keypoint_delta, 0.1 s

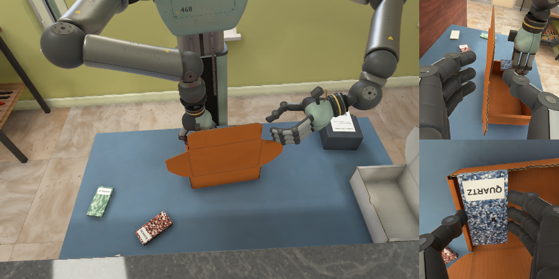R -74 739 607, 2 100 1, 99 -2 13, 49, tips 0 -36 144, 23 30 146, 0 30 147, -23 30 147. L 144 574 517, -94 31 -12, -15 -7 99, 34, tips 0 27 145, 23 -25 147, 0 -25 146, -23 -25 147. Base. Camera 858, -4 77 64, 100 6 0

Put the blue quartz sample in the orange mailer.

R549501492515499501486500497t500520496i500490498m500489498r500489498 L500500500501501496500500504t500500500i500500500m500500500r500500500 B500500500
